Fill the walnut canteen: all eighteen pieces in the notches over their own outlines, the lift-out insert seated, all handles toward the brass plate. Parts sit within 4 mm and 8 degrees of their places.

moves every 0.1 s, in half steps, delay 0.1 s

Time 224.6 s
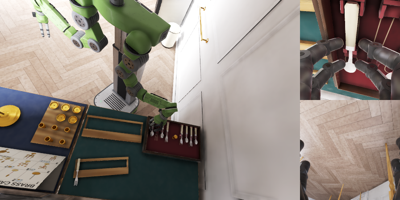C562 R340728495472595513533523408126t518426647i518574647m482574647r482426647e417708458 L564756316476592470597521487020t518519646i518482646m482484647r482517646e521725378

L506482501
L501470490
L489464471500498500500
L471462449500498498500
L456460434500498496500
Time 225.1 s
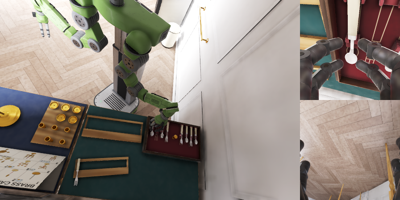C562 R340728495472595513533523408126t518426647i518574647m482574647r482426647e417708458 L563750312476592470597521488020t518518646i518482646m482482647r482517646e523722375

L440462426500498496500
L429470425498496498500
L418478426498496498500
L412486428498496498500
L410494434498496496500
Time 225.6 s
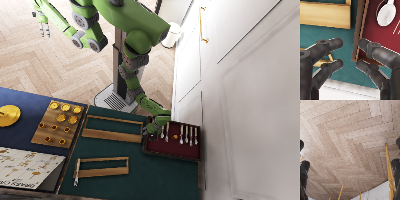C562 R340728495472595513533523408126t518426647i518574647m482574647r482426647e417708458 L548742295480593470598518490020t518518646i518482646m482482647r482517646e524723369

L407502437498496496500
L405506441498496496500
L403510443498496496500
L402514447498496496500
L402518449498496498500
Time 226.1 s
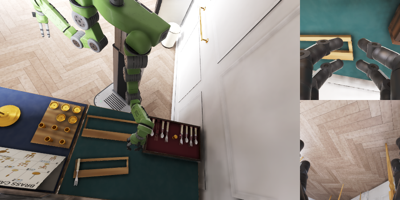C562 R340728495472595513533523408126t518426647i518574647m482574647r482426647e417708458 L523743278486594469599513494020t518518646i518482646m482482647r482517646e519726360

L400520451498496498500
L400522453498496496500
L400524455498496496500
L400526457498494496500
L399526459498494496500
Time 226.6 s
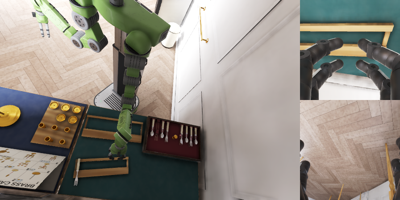C562 R340728495472595513533523408126t518426647i518574647m482574647r482426647e417708458 L495749263492595469600508498020t518518646i518482646m482482647r482517646e508725349

L399526461498496496500
L399526463498496498500
L399528463498496498500
L399528463496498498500
L399528465496498498500
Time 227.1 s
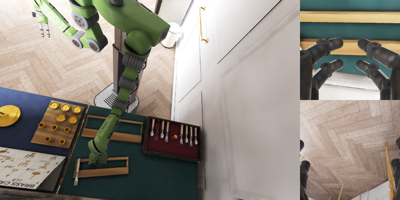C562 R340728495472595513533523408126t518426647i518574647m482574647r482426647e417708458 L468756252497595469600504502020t518518646i518482646m482482647r482517646e495719339

L402526469498498498500
L410520472498496498500
L426514477
L443510485498498500500
L465506491
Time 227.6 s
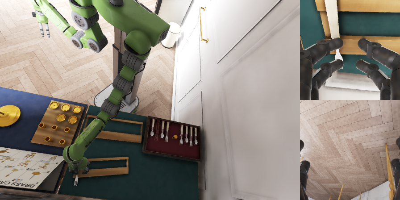C562 R340728495472595513533523408126t518426647i518574647m482574647r482426647e417708458 L445762244501595468600501505020t518518646i518482646m482482647r482517646e482708331

hold
L500500500500500500500
L504500500
hold
hold
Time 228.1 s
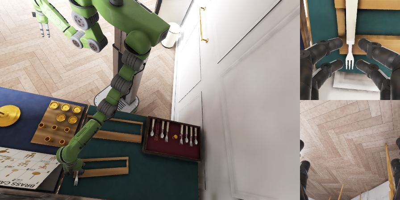C562 R340728495472595513533523408126t518426647i518574647m482574647r482426647e417708458 L442762243501595468600500505020t518518646i518482646m482482647r482517646e481706329

L502514500498500500500
L502526500
L502528500
L502520498
hold
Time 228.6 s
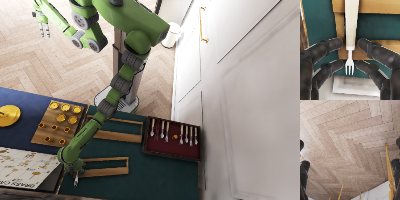C562 R340728495472595513533523408126t518426647i518574647m482574647r482426647e417708458 L442767243502594467600500505020t518518646i518482646m482482647r482517646e481707330

hold
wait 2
Lt500498500i500502500m500503500r500497500
Lt500496500i500504500m500505500r500495500
Lm500505500
Lt500496501i500504500m500505500r500495500
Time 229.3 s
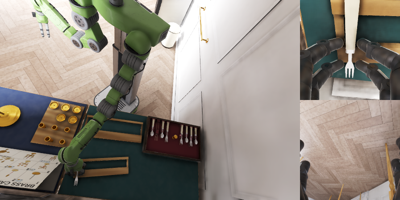C562 R340728495472595513533523408126t518426647i518574647m482574647r482426647e417708458 L442768243501594467600500505015t518515646i518484646m482485647r482515647e481707330

Lt500496501i500504500m500505500r500495500
Lt500496500i500504500m500505500r500495500
Lt500500499i500499500m500505500r500495500
Lt500501499m500506500r500495500
Lt500496499i500504499m500503499r500498499
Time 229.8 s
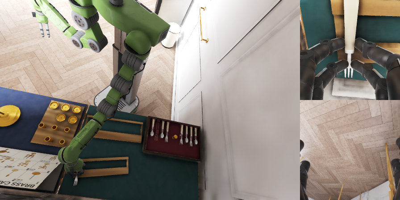C562 R340728495472595513533523408126t518426647i518574647m482574647r482426647e417708458 L442768243501594467600500505011t518513647i518486647m482492647r482508647e481707330

Lt500491498i500511497m500508496r500492496
Lt500487495i500517493m500513492r500487492
Lt500488495i500519492m500515492r500485492
Lt500488495
L504490502
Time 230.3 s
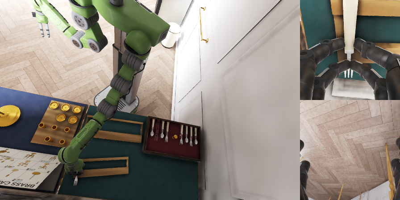C562 R340728495472595513533523408126t518426647i518574647m482574647r482426647e417708458 L442768243501594467600500505008t518511647i518487646m482495645r482506645e481707330

L508480503t500490496i500515494m500512495r500488495
L526478506t500493497i500511496m500507497r500493497
L549482511500502500500t500494498i500509497m500505498r500495498
L574484521i500510496m500506497r500494497
L592478524500502500500t500492497i500512496m500508497r500492497
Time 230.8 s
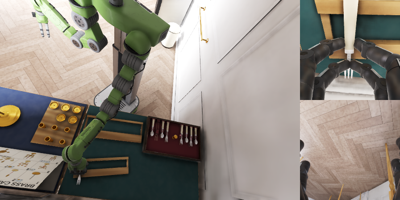C562 R340728495472595513533523408126t518426647i518574647m482574647r482426647e417708458 L451764245501594467600500504009t518511647i518487647m482494646r482506646e487713334

L602476527500502500500t500491496i500514495m500510496r500490496
L604472530500504500500t500489495i500515494m500511494r500489495
L604470532t500488495i500517493m500513494r500487494
L603470534502502498500t500487494i500518492m500514492r500486493
L601470533502504498500m500514493
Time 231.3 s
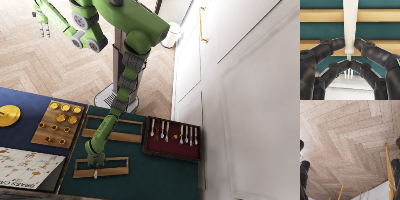C562 R340728495472595513533523408126t518426647i518574647m482574647r482426647e417708458 L477757254500594466600501502008t518511647i518487647m482495646r482506646e500722344

L601470535
L603470538500504500500
L603472538
L603472540502504498500
L601474539502504498500
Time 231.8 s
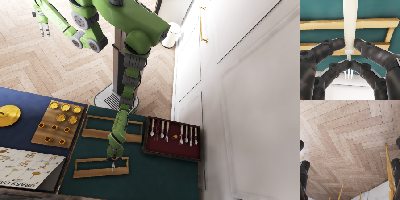C562 R340728495472595513533523408126t518426647i518574647m482574647r482426647e417708458 L503749264498594466600501498007t518511647i518487647m482495645r482506646e510726353

L601474541502504498500
L602476543500504498500
L600478545500504498500
L600482547502504500500
L600484551502504500500
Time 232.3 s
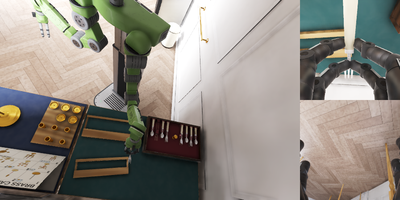C562 R340728495472595513533523408126t518426647i518574647m482574647r482426647e417708458 L525744274497594466600501494007t518511647i518487647m482495645r482506646e516726359

L600486553500504498500
L597490555500504498500
L597494557502504498500
L595502563502504498500
L590508566
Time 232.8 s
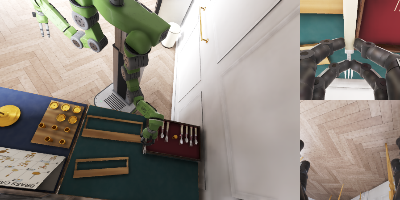C562 R340728495472595513533523408126t518426647i518574647m482574647r482426647e417708458 L552742291496594467599501490007t518511647i518487647m482495645r482506646e523725367

L586516570500502500500
L580524572500504500500
L566532568
L550536563502502498500
L536534549502502498500
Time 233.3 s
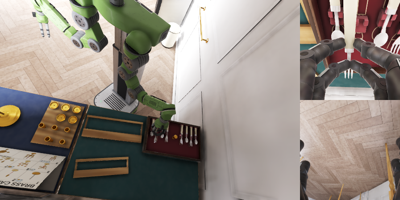C562 R340728495472595513533523408126t518426647i518574647m482574647r482426647e417708458 L570748309495594467599501487007t518511647i518487647m482495645r482506646e523726375

L525526536
L512516519t500490495i500516493m500511494r500488494
Lt500493497i500511496m500507497r500493497
Lt500495498i500509497m500505498r500495498
hold
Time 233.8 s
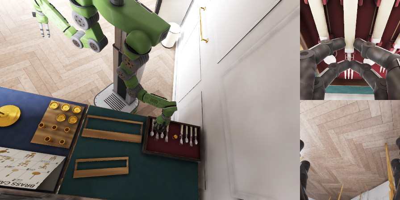C562 R340728495472595513533523408126t518426647i518574647m482574647r482426647e417708458 L573752314495594467599501486008t518511647i518487647m482494646r482506646e522727377

hold
hold
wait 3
L500506498506502499500
L500510496510502499500
L500516496
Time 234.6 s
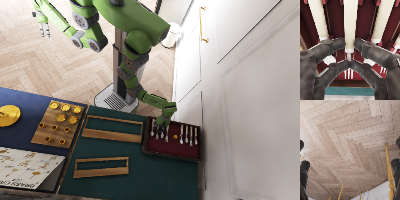C562 R340728495472595513533523408126t518426647i518574647m482574647r482426647e417708458 L573753313495595470599500486008t518511647i518487647m482494646r482506646e522727377

L500516498502500498500
L500512500
hold
hold
hold
Lt500497499i500505498m500503499r500497499
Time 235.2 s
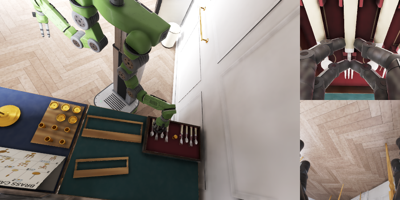C562 R340728495472595513533523408126t518426647i518574647m482574647r482426647e417708458 L573756313496596472599500486010t518512647i518486647m482493646r482507646e522727376

Lt499500500i500501500m500501500r500499500
Lt500501500i500499500m500499500r500501500
Lt500502500i500498500m500498500r500502500
Lt500502500i500498500m500498500r500502500
Lt500503500i500497500m500497500r500503500
Lt500505500i500495500m500491500r500509500
Lt500503499i500498499
Lm500493500
hold
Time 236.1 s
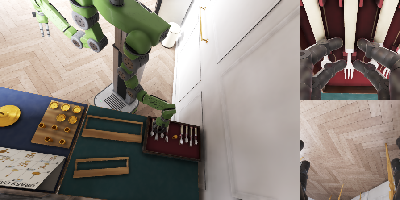C562 R340728495472595513533523408126t518426647i518574647m482574647r482426647e417708458 L573756313496596472599500486020t518518647i518482647m482485646r482515646e522727376

L500492500
L502480500r500501500
L502464500
L500450502
L500452500
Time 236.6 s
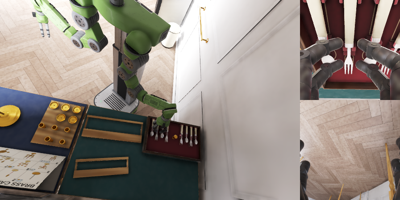C562 R340728495472595513533523408126t518426647i518574647m482574647r482426647e417708458 L573752313496596472599500486019t518518646i518482646m482483646r482517646e523726375

L500466500
L500486500
L502496500
L502500500e498484502
Le498486502
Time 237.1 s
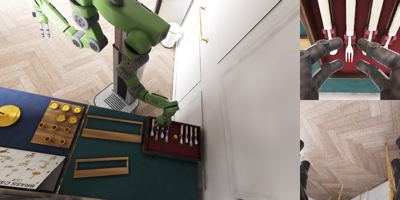C562 R340728495472595513533523408126t518426647i518574647m482574647r482426647e417708458 L573744313496596472599500486019t518518646i518482646m482483646r482518646e525722374

hold
L501494506t500506500i500494500m500494500r500506500
L503486514t500512500i500489500m500488500r500512500
L504476524t500516500i500484500m500483500r500517500
L505466535t500515500i500484500m500484500r500516500
